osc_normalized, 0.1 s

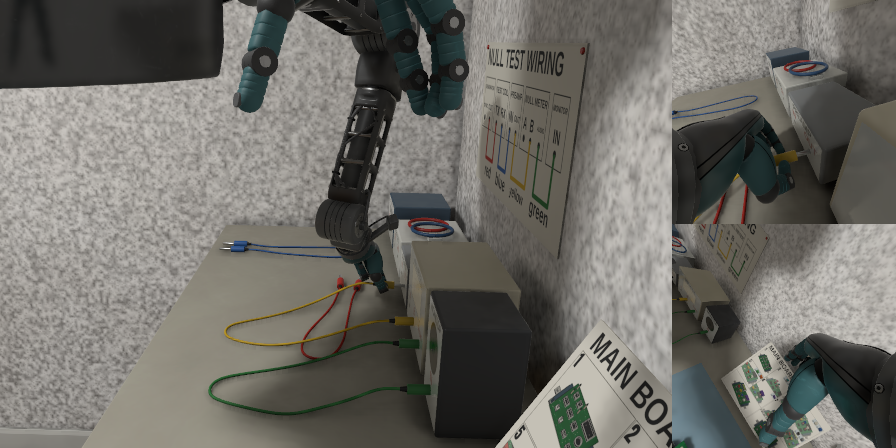R 390 -96 464, 8 -10 -99, 60 80 -3, 96, tips 15 -12 123, 21 106 124, 4 106 125, -13 107 122. L 94 556 26, 34 23 -91, 56 -83 0, 2, tips 18 -34 106, 18 -58 108, 7 -44 63, -10 -43 55. Base. Camera 587 -414 495, -51 81 -30, 84 54 2

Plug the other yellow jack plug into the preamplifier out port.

[0.000, 0.000, 0.000, 0.000, 0.000, 0.000, -1.00, 0.000, 0.000, 0.000, 0.000, 0.000, 0.000, 0.000, 0.000, 0.000, 0.000, 0.000, 0.000, 0.011, 0.008, 0.000, 0.000, 0.000, 0.000, 1.00, 0.000, -0.016, -0.009, 0.003, 0.013, -0.009, 0.000, 0.000, 0.000, 0.000, 0.000, 0.000, 0.000, 0.000, 0.000]
